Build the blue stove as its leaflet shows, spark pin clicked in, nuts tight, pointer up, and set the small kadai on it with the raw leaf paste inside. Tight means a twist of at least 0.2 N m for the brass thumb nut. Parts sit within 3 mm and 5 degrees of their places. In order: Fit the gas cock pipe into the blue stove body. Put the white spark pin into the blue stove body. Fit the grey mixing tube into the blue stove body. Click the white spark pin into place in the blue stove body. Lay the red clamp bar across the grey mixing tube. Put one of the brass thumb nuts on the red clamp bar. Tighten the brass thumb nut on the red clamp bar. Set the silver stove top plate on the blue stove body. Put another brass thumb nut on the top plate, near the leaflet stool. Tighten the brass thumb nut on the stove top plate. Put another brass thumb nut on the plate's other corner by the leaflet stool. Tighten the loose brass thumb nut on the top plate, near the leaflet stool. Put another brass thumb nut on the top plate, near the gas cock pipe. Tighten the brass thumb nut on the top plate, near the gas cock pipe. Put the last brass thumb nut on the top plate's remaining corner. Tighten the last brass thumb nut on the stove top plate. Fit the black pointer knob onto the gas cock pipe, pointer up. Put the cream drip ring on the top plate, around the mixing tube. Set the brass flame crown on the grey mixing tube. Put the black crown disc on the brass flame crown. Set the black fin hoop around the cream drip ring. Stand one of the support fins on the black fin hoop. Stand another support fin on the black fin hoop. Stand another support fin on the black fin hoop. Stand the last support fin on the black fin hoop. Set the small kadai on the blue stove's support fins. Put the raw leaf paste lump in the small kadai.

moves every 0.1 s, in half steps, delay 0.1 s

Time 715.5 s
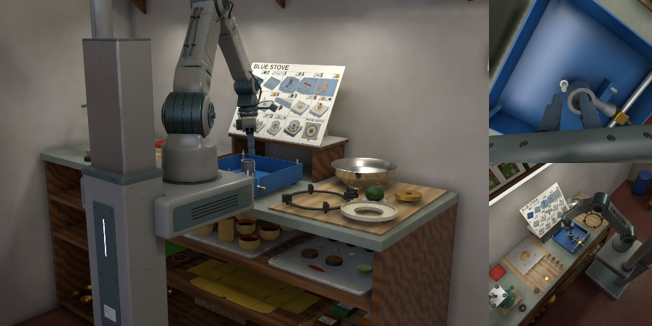C513 R506602705507600495504494400024e476480652

R507504510503406511500
R506504508503418508500
R504504507502434507500
R500502503502462504500
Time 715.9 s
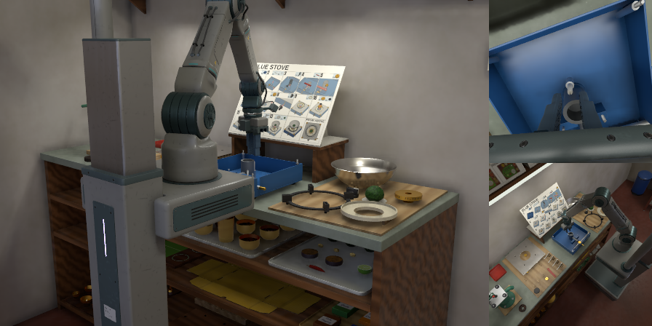C513 R508602707502600500564498423024e487480650

hold
hold
R500500500500500500500
hold
